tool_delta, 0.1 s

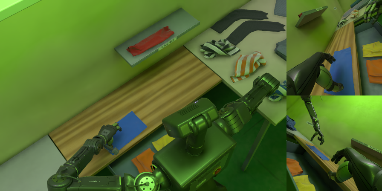R 128 1579 835, -74 65 18, -62 -76 17, 33, tips 15 23 125, 24 71 126, 6 71 125, -10 40 66, -22 39 60. L -221 1558 781, 12 97 19, -37 22 -90, 78, tips 15 0 124, 23 -93 126, 6 -93 125, -10 -40 66, -21 -39 59. Base. Camera 2433, -4 83 55, 100 5 0

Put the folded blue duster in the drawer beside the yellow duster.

R504480483497504497501t500500500i500500500m500500500r500500500l500500500 L501488505496501510499t500500500i500500500m500500500r500500500l501500499 B500500500
